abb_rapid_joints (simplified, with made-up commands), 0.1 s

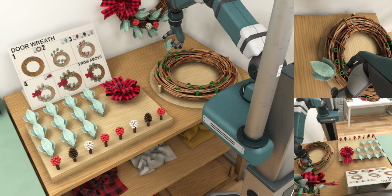R joints 11 63 59 58 138, 725 -115 91, 52 31 -80, -68 -41 -60, 29, tips 16 11 122, 17 66 107, 6 43 73. Torso joints 716. Base. Camera -434 761 940, 65 -41 -64, -55 -83 -3
MoveAbsJ [10.7,62.8,59.5,57.5,138.4], v10, fine, tool0;
g_MoveTo 28.7;
Set_thumb [15.5,10.9,121.5];
Set_index [17.5,65.8,107.2];
Set_middle [6.1,43.3,72.9];
Set_torso [716.4];
Set_base [0.0,0.0,0.0];

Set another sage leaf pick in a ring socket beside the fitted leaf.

MoveAbsJ [10.6,60.6,60.2,59.1,138.2], v150, fine, tool0;
g_MoveTo 23.5;
Set_thumb [16.6,17.9,106.2];
Set_index [17.0,67.1,107.9];
Set_middle [6.0,43.5,74.5];
Set_base [-0.2,0.0,0.0];
